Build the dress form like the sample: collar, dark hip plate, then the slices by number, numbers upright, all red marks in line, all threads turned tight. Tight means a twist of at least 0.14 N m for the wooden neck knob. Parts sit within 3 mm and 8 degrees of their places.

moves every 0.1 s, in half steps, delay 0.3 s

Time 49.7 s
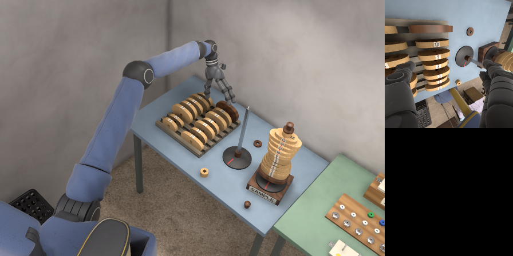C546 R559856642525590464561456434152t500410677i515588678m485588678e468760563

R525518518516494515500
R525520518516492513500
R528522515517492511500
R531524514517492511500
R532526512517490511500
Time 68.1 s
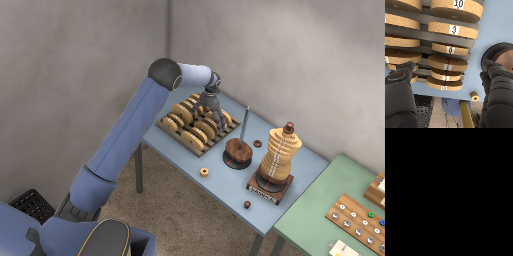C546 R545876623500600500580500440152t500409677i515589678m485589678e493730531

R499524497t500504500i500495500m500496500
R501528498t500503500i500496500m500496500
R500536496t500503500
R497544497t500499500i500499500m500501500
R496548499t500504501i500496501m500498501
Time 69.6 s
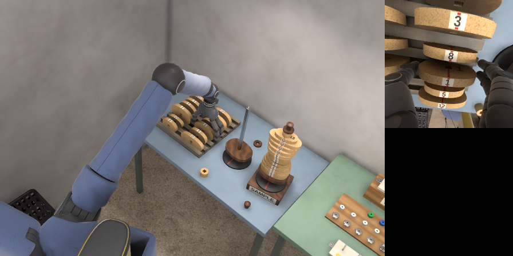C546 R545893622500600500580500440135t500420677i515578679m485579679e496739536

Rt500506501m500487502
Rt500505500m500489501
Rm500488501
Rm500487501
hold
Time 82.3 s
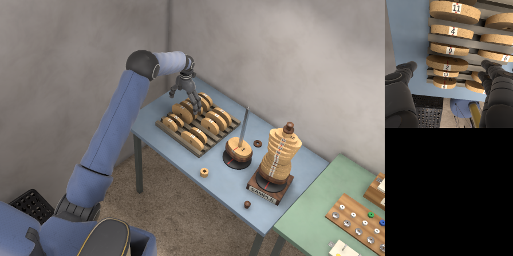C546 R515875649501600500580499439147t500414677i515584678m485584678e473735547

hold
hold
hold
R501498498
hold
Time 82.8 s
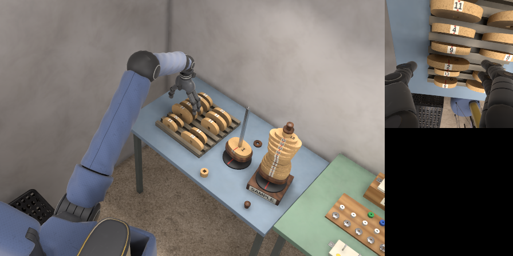C546 R515875649500600500580500439147t500414677i515584678m485584678e473735547

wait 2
R498518499
R498538499
R498554499
R500556500
R499550497
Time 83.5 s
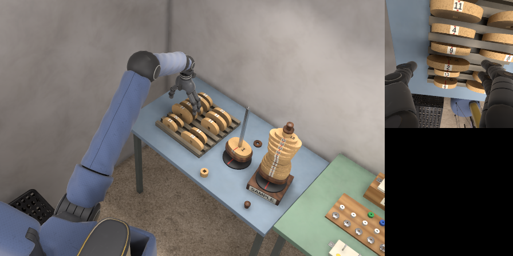C546 R515876650500600500580500439147t500414677i515584678m485584678e474736547

R499540497
R499520497
hold
hold
hold
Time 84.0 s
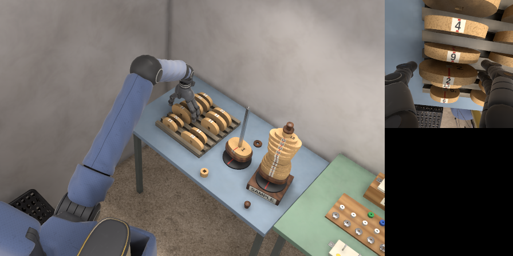C546 R515891650500600500580500439147t500414677i515584678m485584678e475744552

Rt500501499m500497499
Rm500492501
Rt500502500m500492501
Rt500504500m500491501
Rt500504501m500492501
Rt500504500m500493500
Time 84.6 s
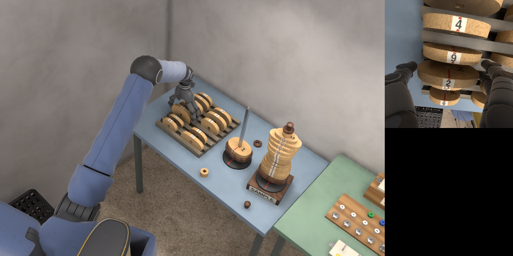C546 R515892650500600500580500439144t500415676i515584678m485580678e475744552

Rt500505500m500491500
Rm500490501
Rt500508501
Rt500511502
Rt500512503
hold
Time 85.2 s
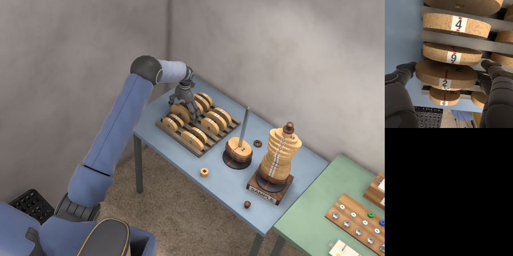C546 R515892650500600500580500439138t500417675i515584678m485573678e475744552

R501492498
R501474498
R499452497
R499428497
R501408498
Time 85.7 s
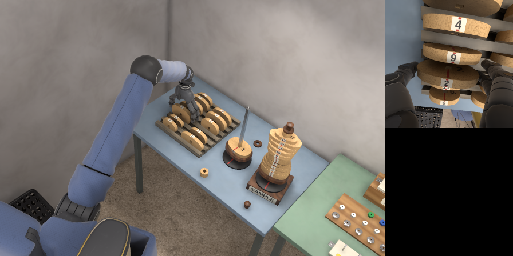C546 R515891650500600500580500439136t500421676i515584678m485575678e475744552

R506396496500500496500
R516392493501502487500
R526406489503504475500e443462493
R534424485502506467500
R541438484502506462500
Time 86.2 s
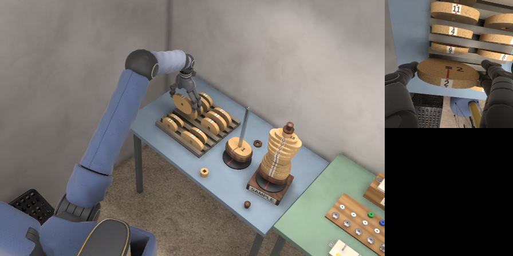C546 R516870649503600500579498439136t500421676i515584678m485576678e472734546

R546440486504504461500
R548444487504502461500
R550444487504500461500
R554448487507498460500
R559452486509498461500
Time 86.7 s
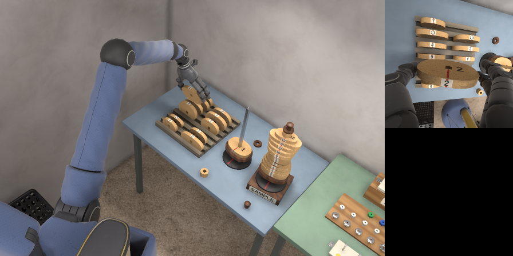C546 R527851646533594503573477435136t500421676i515584678m485576678e451723544

R561452487509496461500
R563454488509494461500
R563456488511492461500
R566458485513492462500
R568460479514490465500
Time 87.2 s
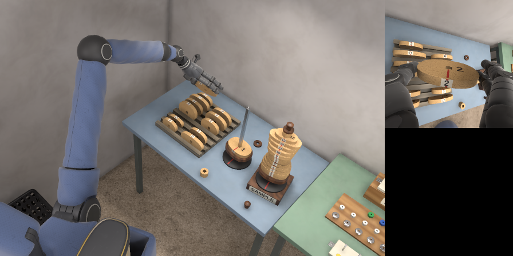C546 R543838643564576510562457435136t500421676i515584678m485576678e431722547

R570460476516488465500
R571462472519486467500
R571462466521486467500
R568462458524484473500
R567460449525482475500
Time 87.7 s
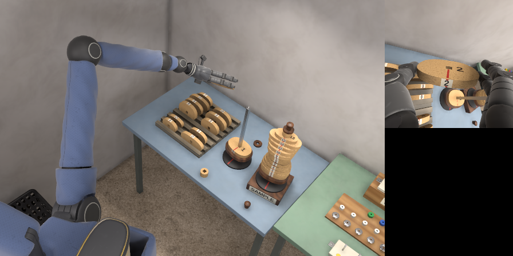C546 R561827639583550525552446434136t500421676i515584678m485576678e421725550

R561460436528482479500
R556460427530482484500
R547458417534482490500
R538458408536482495500
R527458399536484501500e548472476
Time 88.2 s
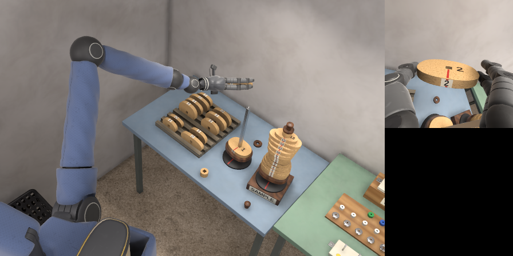C546 R578816627586523546551450430136t500421676i515584678m485576678e424726551

R517458395534486507500e528486487
R509456394532486510500e499508508
R501460399532488512500e482536530
R498468418526490510500e490530526
R498476439519494507500
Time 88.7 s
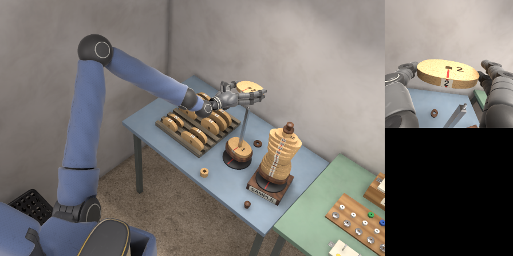C546 R586805602578506563562474426136t500421676i515584678m485576678e432720545

R502486467
hold
R501498498500500500500
hold
R499500497
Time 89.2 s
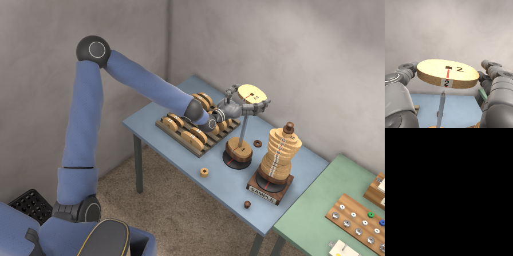C546 R585799586574500568567491427136t500421676i515584678m485576678e430724548

R498516499500496500500
R498534499500492500500
R500550500500492500500
R498558499500494500500
R498550499500496500500e536522512
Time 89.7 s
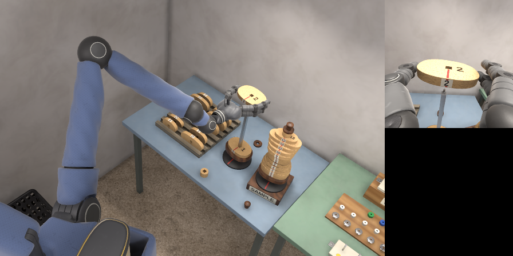C546 R585801586572500569569491428136t500421676i515584678m485576678e431725549

R499538497e533508502
R500526496e528504500
R500518496e522502500
hold
hold
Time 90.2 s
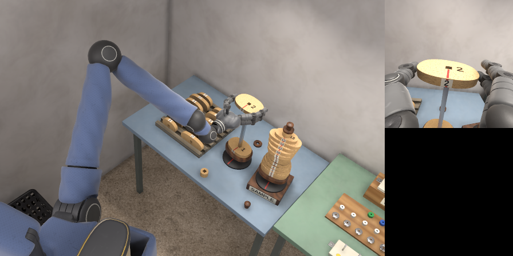C546 R585814587570500572571491431136t500421676i515584678m485576678e438732554

hold
hold
hold
hold
hold
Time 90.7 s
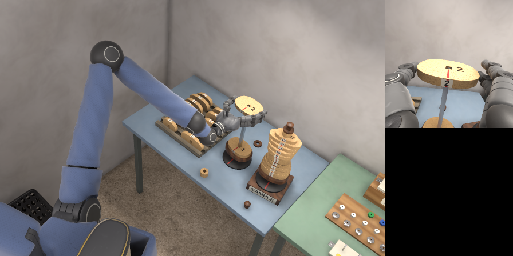C546 R585816587570500572571491431136t500421676i515584678m485576678e440732554

hold
R499516497
R499540497
R501566496
R501580496
R501582498
R499576497
R499572497
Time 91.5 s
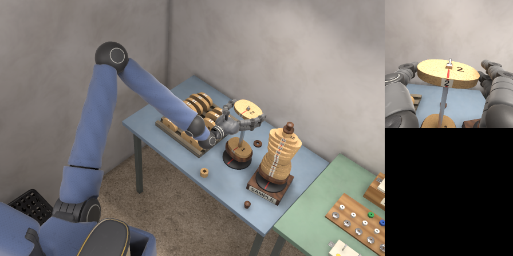C546 R585824587570500572572491431136t500421676i515584678m485576678e446733554

R499570497
R499570497
R499574497e591544486
R501578498e585558497
R501576498e577564500
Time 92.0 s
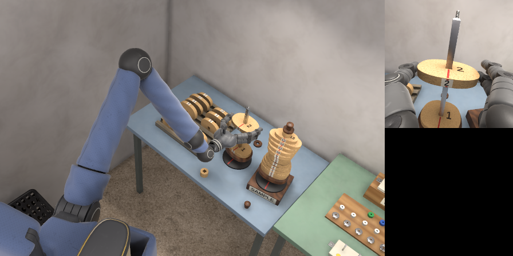C546 R585846587569500572572491431136t500421676i515584678m485576678e468736550

R499566497500502500500e576556493
R499562497
R500562496
R500560496
R499548497
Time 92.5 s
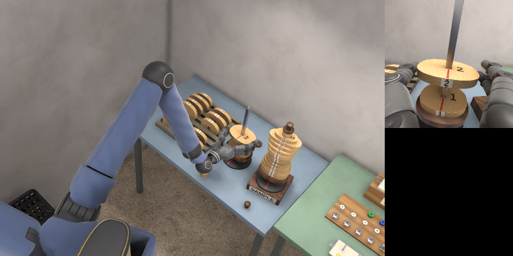C546 R585866587569500572572491431136t500421676i515584678m485576678e488748547

R499532497
R499512497
hold
hold
R482486485497500501500t500507501m500491501
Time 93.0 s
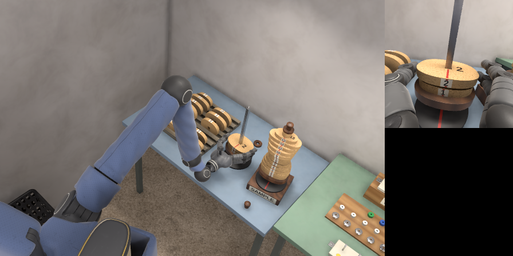C546 R585881587570500572571491431137t500420676i515584678m485575678e504758542

R467476474495502502500t500502501m500497501
R464472477490506505500t500499500i500501500m500501500e472454495
R469476492484508507500t500496500i500503500m500503500e440452515
R471484504482508508500t500494500i500504500m500505500e425454527
R470488505479508511500t500494500m500509500e428444513
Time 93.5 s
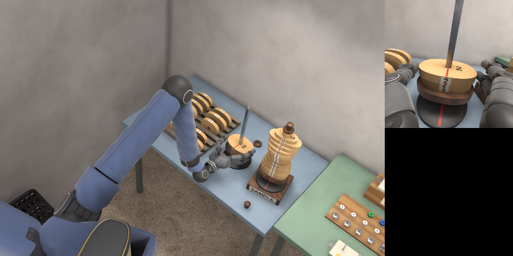C546 R582880584570502571571491430135t500421676i515584678m485575678e505755540

R467486508473512515500i500499500e427430500
R461482513467514517500i500497500e429424490
R459480518467512517500m500501500e442426478
R459482523467512519500e459434467
R460484525468512522500
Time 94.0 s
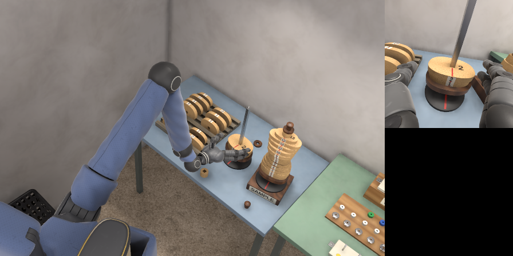C546 R574876584575521563566484427149t500414676i515588678m485584678e491738539

R461484528468512522500e457452479
R464484533470512523500e454466491
R461486539472512523500e469474490
R463488546471510525500e487484489
R465488551472510528500e498494495
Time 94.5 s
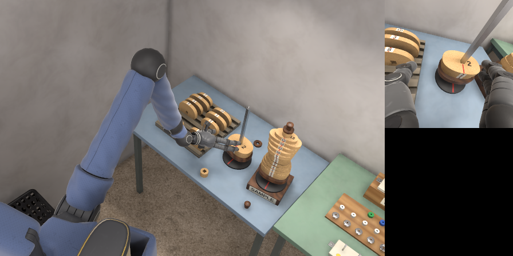C546 R564874590575550543561472426149t500414676i515585678m485585678e477721532

R466488560474510528500e506506502
R469490569477508532500e515518510
R475494576480504535500e526530516
R483496581484502537500e538540523
R491500584487500538500e550552526
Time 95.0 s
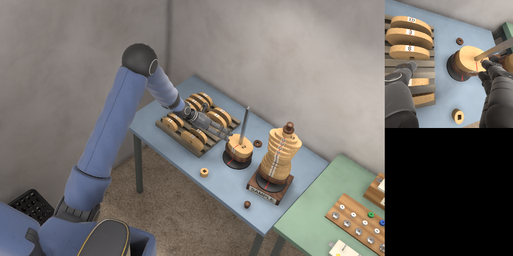C546 R554872603564574520561467428149t500414676i515585678m485585678e472715529

R502502582492496538500e561562526
R516506575494494538500
R526506566494492538500
R535510554492490538500
R540510541493488534500
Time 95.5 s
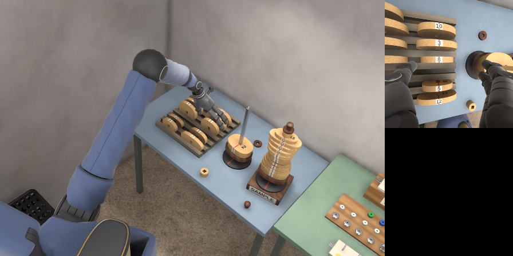C546 R550872625537593507569478431149t500414676i515585678m485585678e482724533

R539508528493488529500
R528502515494492521500
R513500505
hold
R497496497500500500500
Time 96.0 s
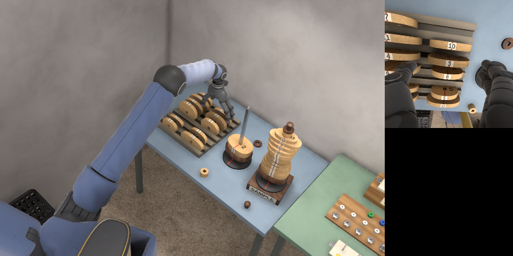C546 R558876639504600501579497439149t500414676i515585678m485585678e498744538

R497496497
hold
hold
hold
R496496499
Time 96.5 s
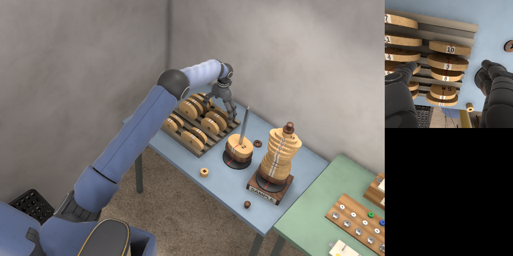C546 R560876639499600500580500440149t500414676i515585678m485585678e501748539

hold
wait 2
R498518499t500502501i500498501
R496538500t500506502i500495502m500497501
R496554500501500498500t500502500i500498500m500499500
R497554501t500505501i500496501m500496501
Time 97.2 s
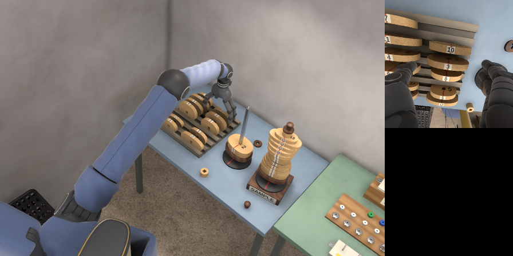C546 R560876639500600500580500440149t500414676i515585678m485585678e501748539

R498548499t500508502i500494502m500493502
R498538499t500498499i500501499m500500499
R499520497
hold
hold
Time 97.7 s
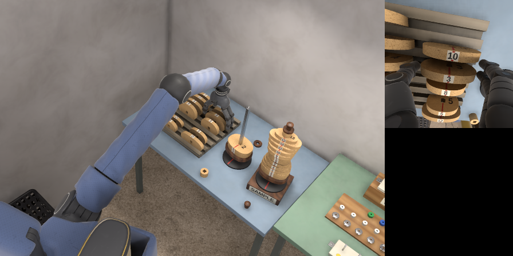C546 R560890640500600500580500440134t500422679i515579680m485579680e503755542

hold
hold
hold
Rt500504500m500493501
Rm500489502
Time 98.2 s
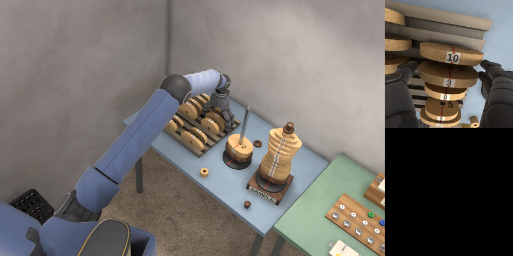C546 R560892640500600500580500440144t500416677i515582678m485583678e503757543

Rt500504500m500489502
Rt500504500m500491501
Rt500504500m500491500
Rm500490501
Rt500506500m500487501
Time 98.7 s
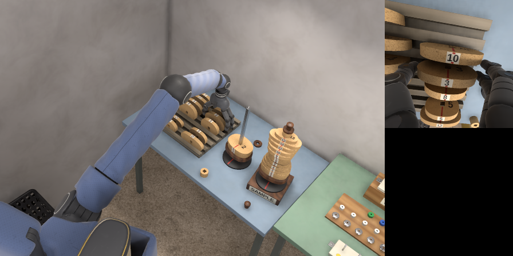C546 R560892640500600500580500440135t500420676i515582678m485573679e503757543

Rt500509501m500484501
Rt500512502
Rt500514503m500485502
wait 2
R498476499
R496452499
R497426497
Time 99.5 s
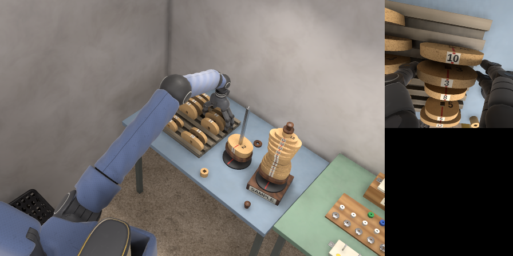C546 R560892640500600500580500440133t500422676i515582678m485572679e503757543

R498412495
R497400497500502494500
R496398499501504487500
R491412501501506477500e445458509
R490432498502510468500e431462518
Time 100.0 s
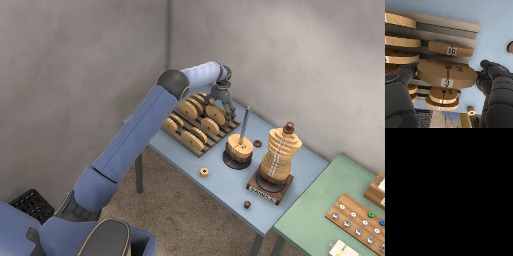C546 R560877640501600500580499440133t500422676i515582678m485572679e500749540

R489448500501510464500e418470528
R491454501499510463500
R491456501499508463500
R494460500500506461500
R496458500498504461500
